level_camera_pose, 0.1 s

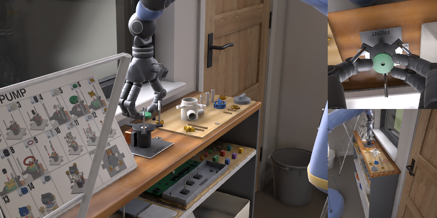R -58 466 1342, 0 100 0, -68 0 -73, 34, tips 0 -29 159, 15 27 160, -15 28 160. Camera 1427, 0 32 95, 100 0 0
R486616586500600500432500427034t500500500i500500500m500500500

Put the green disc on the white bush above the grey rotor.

R486618585500600500432500427019t500504499i500497499m500497499
